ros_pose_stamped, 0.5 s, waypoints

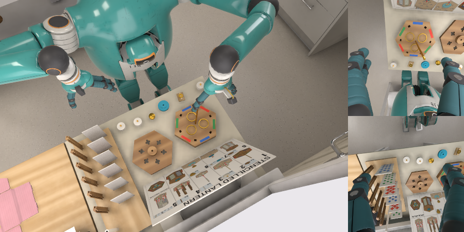R 262 -234 1121, -1 10 -99, 6 99 10, 126, tips 0 -75 146, 12 74 147, -12 74 147. L 464 122 1104, 0 0 -100, 0 -100 0, 126, tips 0 75 145, 12 -74 147, -12 -74 147. Base. Camera 733 -149 1885, -33 15 -93, 47 88 -3
right_pose: {position: {x: 0.2619, y: -0.2338, z: 1.1211}, orientation: {x: -0.031, y: -0.998, z: -0.052, w: 0.007}}
right_gripper: {position: 0.1261}
right_thumb: {thumb_x: 0.0000, thumb_y: -0.0749, thumb_z: 0.1456}
right_index: {index_x: 0.0115, index_y: 0.0736, index_z: 0.1467}
right_middle: {middle_x: -0.0115, middle_y: 0.0736, middle_z: 0.1467}
left_pose: {position: {x: 0.4636, y: 0.1219, z: 1.1039}, orientation: {x: -1.000, y: 0.000, z: 0.000, w: 0.001}}
left_gripper: {position: 0.1261}
left_thumb: {thumb_x: 0.0000, thumb_y: 0.0751, thumb_z: 0.1454}
left_index: {index_x: 0.0115, index_y: -0.0741, index_z: 0.1465}
left_middle: {middle_x: -0.0115, middle_y: -0.0741, middle_z: 0.1465}
base: {forward: 0.0000, left: 0.0000, turn_left: 0.000}

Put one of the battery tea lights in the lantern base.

right_pose: {position: {x: 0.2569, y: -0.2290, z: 1.1187}, orientation: {x: -0.004, y: -1.000, z: -0.010, w: 0.004}}
left_pose: {position: {x: 0.4634, y: 0.1219, z: 1.1034}, orientation: {x: -1.000, y: 0.000, z: 0.000, w: 0.000}}
base: {forward: -0.0001, left: 0.0001, turn_left: 0.000}
